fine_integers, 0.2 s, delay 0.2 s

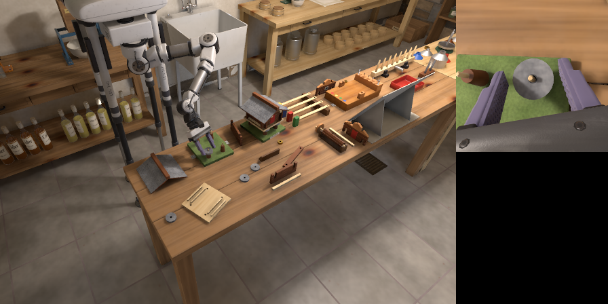R 723 108 889, 58 16 -80, 25 -97 0, 57. Base. Camera 1656 -376 1873, -61 39 -69, 54 84 0
72312,10765,88902,-28767,-3712,-9689,5652,0,0,0

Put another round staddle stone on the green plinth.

72470,10509,91105,-28766,-3713,-9682,7952,2,-22,0
